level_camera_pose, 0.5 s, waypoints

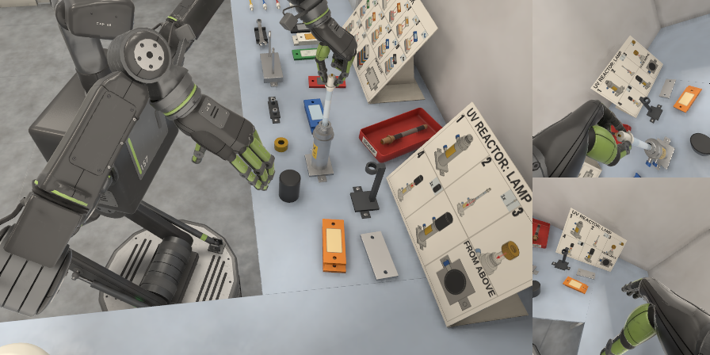R -56 521 441, 0 100 0, 97 0 -25, 96, tips 15 -12 123, 21 106 124, 4 106 125, -13 107 122, -28 104 102. L 152 631 791, -2 100 -2, -91 -1 41, 6, tips 15 -31 124, 16 -58 125, 7 -45 63, -10 -43 56, -22 -42 51. Base. Camera 937, 0 78 62, 100 0 0
R486630360500600500597500475096t500500500i500500500m500500500r500500500l500500500 L538658448498600498409499541006t500500500i500500500m500500500r500500500l500500500 B500500500

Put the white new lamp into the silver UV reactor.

L538676448498600498409499541000t502485495i502514495l501501501
